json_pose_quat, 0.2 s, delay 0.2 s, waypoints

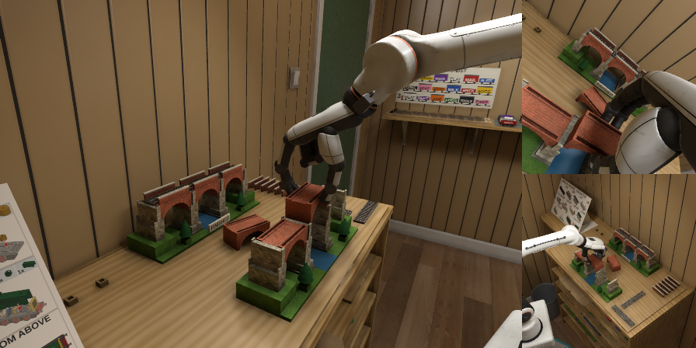R 514 187 167, 2 -4 -100, 94 35 1, 51, tips 22 29 176, 33 102 178, 9 102 178, -14 60 80, -31 59 72. Base. Camera 72 667 417, 74 -59 -32, -62 -79 2
{"arm": {"position": [0.514, 0.187, 0.167], "rotation": [0.021, 0.572, 0.820, -0.011], "gripper": 0.051, "thumb": [0.022, 0.029, 0.176], "index": [0.033, 0.102, 0.178], "middle": [0.009, 0.102, 0.178], "ring": [-0.014, 0.060, 0.080], "little": [-0.031, 0.059, 0.072]}, "base": [0.000, 0.000, 0.000]}

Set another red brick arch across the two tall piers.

{"arm": {"position": [0.515, 0.186, 0.163], "rotation": [0.001, 0.572, 0.820, 0.004], "gripper": 0.037, "thumb": [0.023, 0.041, 0.175], "index": [0.033, 0.095, 0.177], "middle": [0.009, 0.095, 0.176], "ring": [-0.014, 0.061, 0.079], "little": [-0.030, 0.059, 0.073]}}
